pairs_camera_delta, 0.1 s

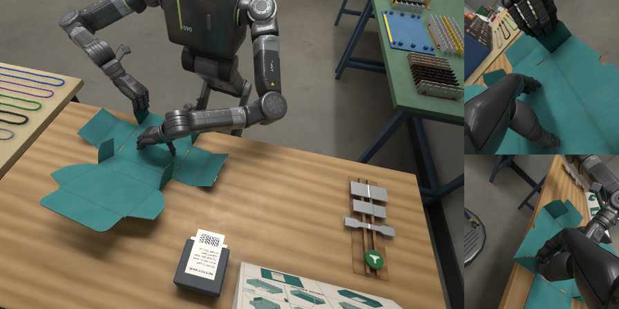R -348 -181 954, -9 65 75, 93 33 -17, 0, tips 15 40 124, 21 53 125, 4 54 125, -13 53 123, -28 52 109. L -267 -24 913, -9 57 81, 93 35 -15, 96, tips 15 12 122, 21 -106 124, 4 -106 126, -13 -107 122, -28 -103 103. Base. Camera 762, 5 -57 -82

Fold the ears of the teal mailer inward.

R: position x=-5 y=+7 z=-13 rotation rx=-0.5 ry=+0.0 rz=+0.0 thumb thumb_x=+3 thumb_y=+21 thumb_z=-9 index index_x=-1 index_y=-11 index_z=-4 middle middle_x=+0 middle_y=-5 middle_z=-2 ring ring_x=+1 ring_y=-6 ring_z=-2 little little_x=+0 little_y=+0 little_z=+0 | L: position x=+4 y=+7 z=+11 rotation rx=+0.2 ry=+1.5 rz=-1.2 grip=-8 thumb thumb_x=+2 thumb_y=-4 thumb_z=+1 index index_x=+0 index_y=+0 index_z=+0 middle middle_x=+0 middle_y=+13 middle_z=+2 ring ring_x=+0 ring_y=+0 ring_z=+0 little little_x=-1 little_y=-1 little_z=-1 | base forward=+0 left=+0 turn_left=+0.0
